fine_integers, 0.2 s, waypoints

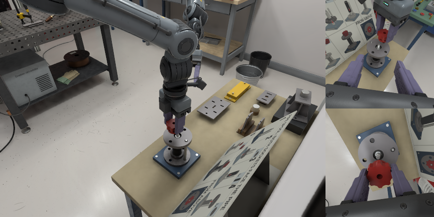R 480 -7 193, 0 -1 -100, 98 -19 0, 45. L 405 139 254, 44 -73 -53, -86 -51 0, 62. Base. Camera 807 -398 689, -53 55 -64, 73 68 -1
47968,-736,19276,24228,19924,-152,4465,40533,13942,25351,20832,-11837,11557,6217,0,0,0

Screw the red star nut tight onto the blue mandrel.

48209,573,18629,21269,23100,-133,3468,40516,13940,25348,20831,-11838,11552,6217,0,-9,0
